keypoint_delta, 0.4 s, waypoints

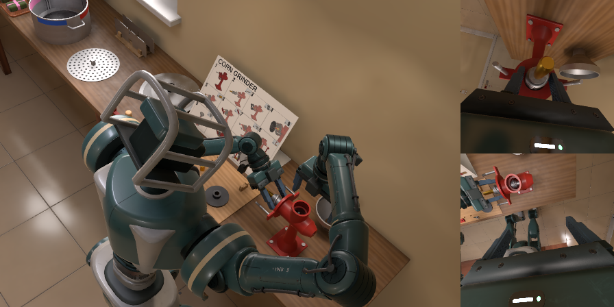R 308 946 648, 0 100 0, 66 0 -75, 110. L 274 1206 823, 50 66 -56, 74 0 67, 50. Base. Camera 2154, 8 76 64, 100 -10 0

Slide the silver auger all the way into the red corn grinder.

R500500500 L469500533500500500501500500 B500500500
